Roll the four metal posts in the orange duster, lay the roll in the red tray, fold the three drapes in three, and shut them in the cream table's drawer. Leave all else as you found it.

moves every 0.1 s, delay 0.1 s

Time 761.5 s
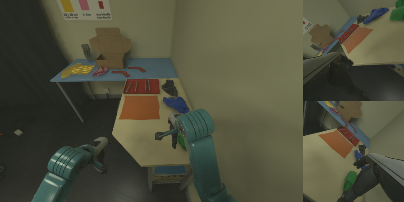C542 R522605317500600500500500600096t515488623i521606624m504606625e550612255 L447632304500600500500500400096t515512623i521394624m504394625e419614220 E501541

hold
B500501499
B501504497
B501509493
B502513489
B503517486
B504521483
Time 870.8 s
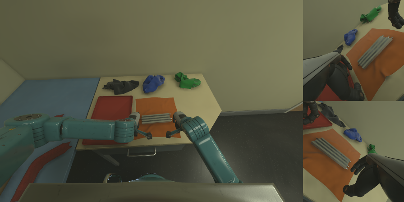C552 R533638316500600500499500600045t515516624i521577625m504577625e572613234 L480638314500600500501500400030t516484609i516421610m506457576e408581283 E500552

Lt498525512i503476510m498445545
Lt499519506i505485504m499446531
Lt500511501m500461510
Lt499504499i503498500m500480500
Li501499500
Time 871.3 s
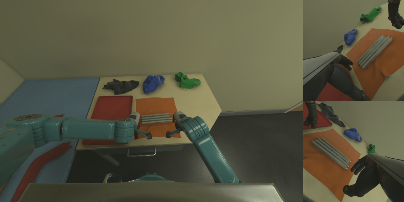C552 R533638316500600500499500600045t515516624i521577625m504577625e572613234 L480638314500600500501500400096t517511624i520395624m504401626e408581283 E500552

hold
hold
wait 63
R500501500t500505500i500495500m500496500 L500501500t500489501i500505501m500506500
R500502500 L500502499t500483501i500510501m500511500
R500503499t500505500i500495500m500496500 L501503498t500483501i500512501m500513500
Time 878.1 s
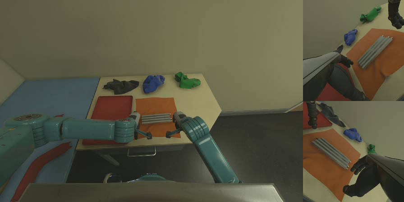C552 R533638316500600500499500600042t515518624i521575625m504575625e572613234 L480639314500600500501500400095t515507624i521397625m504397625e408582283 E500552

R500504499t500504500i500496500m500496500 L501504498t500486500i500512500m500513500
R500505499m500499500 L501505499t500486500i500512500m500513500
R500505498t501514497i500490498m500496499 L500505499t500487500i500512500m500512500
R500505498t500501500i500499500m500501500 L500505498t500489500i500512500m500512500
R500505498t501510497i500493498m500496499 L500505498t500490500i500512500m500512500
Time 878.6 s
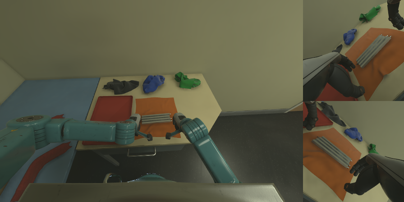C552 R533641315500600500499500600023t516529623i521565624m504570624e573613233 L481641313500600500501500400049t515483624i521418625m504418625e408583282 E500552

R500506499t499495501i500504501m500499501 L501505498i500512500m500512500
R500506499 L501506498t500501500i500501500m500500501
R500505498 L501506498t501496500i500503500m500501500
R499505498 L501505498t500499500i500503500m500503500
R499505499i500501500 L501505498t500499500i500504499m500503499
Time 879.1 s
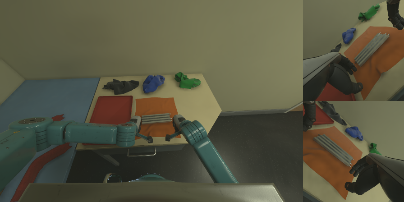C552 R533644314500600500499500600029t515525624i521569625m504569625e573613231 L481644312500600500501500400036t515477624i521426626m504425625e409584281 E500552

R500505499 L500505498t500496499i500506499m500504499
R500506498 L500505498t500501500i500501500m500501500
R500506498 L501505498t500497500i500502500m500501500
R500505498 L501506498t500501501i500499501
R500505499 L501506498t500499500i500501500
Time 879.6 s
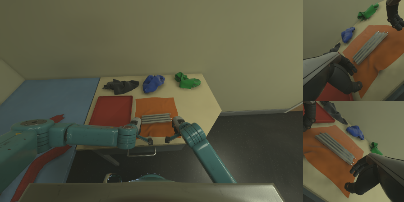C552 R533647314500600500499500600030t515525624i521569625m504569625e573613230 L482647311500600500501500400029t515475624i521432625m504430625e409586280 E500552

R500506499 L501505498t500495499i500504499m500502500
R499506499 L500505499t500501500i500499500m500501500
R500505499 L500505500i500498500
R500505500 L500505500e501499501
R500505500 L500505500
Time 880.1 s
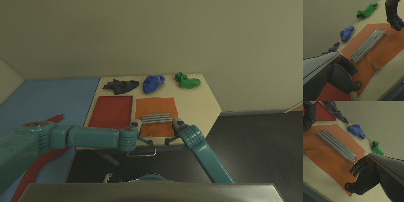C552 R533650313500600500499500600030t515524624i521569625m504569625e573613229 L482650311500600500501500400029t515475624i521431625m504431625e410587280 E500552

R500505500 L500505500
R500504500 L500504499
L500503500
R500501500
hold
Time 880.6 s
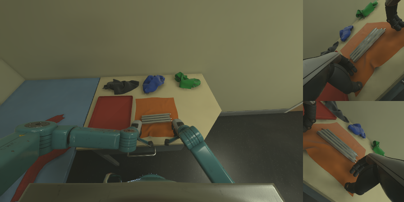C552 R533652313500600500499500600030t515524624i521569625m504569625e573613228 L482652311500600500501500400030t515476624i521430625m504431625e410587279 E500552

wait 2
R500501500
R500502501 L500501501
R500503502 L500503501499500500500
R499503502 L500503502
R499502502 L500502502
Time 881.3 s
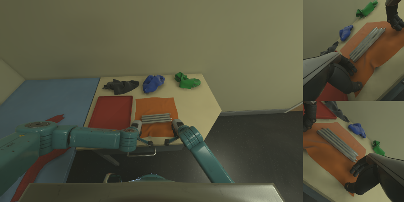C552 R532653314500600500499500600030t515524624i521569625m504569625e573613229 L482653311500600499501499400030t515476624i521430625m504431625e411587279 E500552

R500501501 L500502501
hold
hold
R500501500
hold
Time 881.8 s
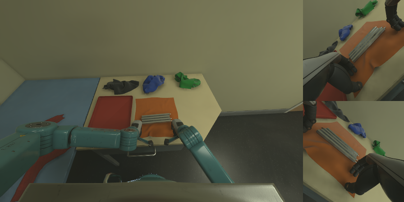C552 R532653314500600500499500600030t515524624i521569625m504569625e573613229 L482653311500600500501500400030t515476624i521430625m504431625e411587279 E500552

hold
R500501500 L500501501
R500502500 L500502501
R500503500 L500503500
R500503500 L500503499
R500503500 L500502500
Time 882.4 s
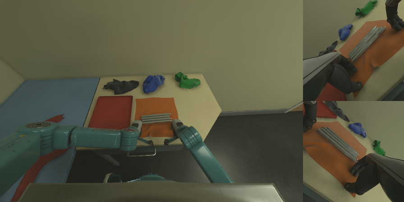C552 R532654314500600500499500600029t515524624i521569625m504569625e573613229 L482654312500600500501500400030t515476624i521430625m504431625e411588279 E500552

L500502500
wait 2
R500503500t500504500i500496500m500495500 L500502501t500495500i500504500m500504500
R500503501
R500503502i500496500m500495500 L500503502
R500503503t500504500i500495500m500495500 L500502503t500496500i500504500m500504500
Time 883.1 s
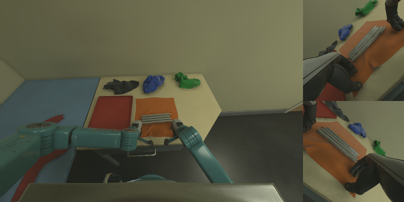C552 R532654315500600500499500600024t515526624i521566625m504565625e573613229 L482654312500600500501500400024t515473624i521433625m504434625e411588279 E500552

R500503503t500504500m500495500 L499502504t500496500m500504500
R501503503t500504500i500496500m500495500 L499502504t500496500i500504500m500504500
R501503502t500504500i500496500m500495500 L499502503t500495500i500504500m500504500
R501502502t500504500i500496500m500495500 L499503504m500504500
R500503503t500505500i500496500m500495500 L500502504t500495500i500504500m500504500
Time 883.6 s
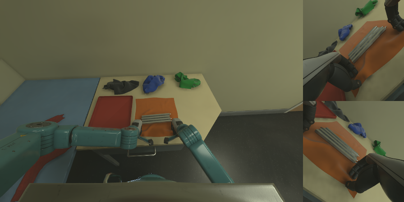C552 R532654316500600500499500600013t515530624i521560625m504558625e572613231 L482654313500600499501499400015t515469625i521439625m504440625e411587280 E500552

R500503503t500505500i500495500m500495500 L499502504t501494499i500504500m500504500
R501503503t501505500i500496500m500495500 L499502504i500504500m500504500
R501503503t501506500i500495500m500495500 L499502504t501494499i500504500m500504500
R501503502t500506500i500495500m500495500 Lt500496500i500504500m500504500
Rt500506500i500495500m500495500 L500502501i500503500m500504500
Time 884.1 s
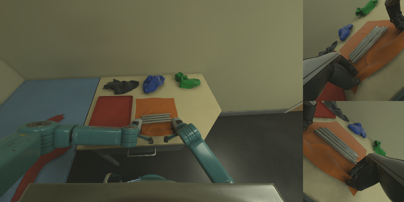C552 R532654317500600500499500600000t515537625i521553626m504550626e572613232 L482654315500600500501500400001t515462624i521446625m504446625e411587280 E500552

Rt500506500i500495499 Lt500497500i500504500m500504500
R501503501t500508500i500495499 L500503500t500496500i500504500m500504500
Rt501508498m500497499 Lt500495500i500504500m500505500
R501503500t502519493i499489496m500494497 Lt500494500i500505499
Rt503531488i497482492m501491495 Lt501494498m500502499
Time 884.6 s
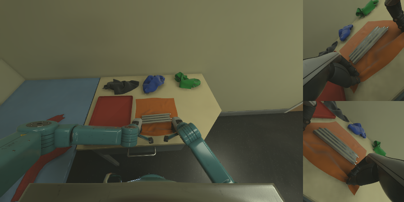C552 R532654318500600500499500600000t515538626i521550626m504548626e572613232 L482654315500600500501500400000t515462625i521448626m504450626e411587280 E500552

Rt503534486i497480490m501490494 Lt502483494i499511496m500506497
Lt503473488i498517492m501509495
Lt503470487i498519491m501510495
R500503500
hold
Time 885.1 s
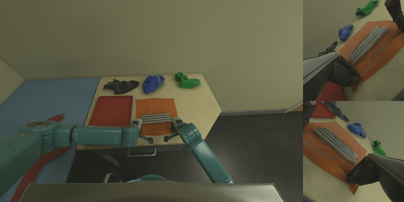C552 R532654318500600500499500600000t516540626i522550626m506548626e572613232 L482654315500600500501500400000t514461625i520449626m504451625e411587280 E500552

hold
Li499519491
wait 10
R500501500 L499502501
R500500501499500500500e506499505 L499501501499500500500
R500496502e509498510 L499497502
R501492502498500500500e509498511 L500494502498500500500
R500489503498500500500 L500491502
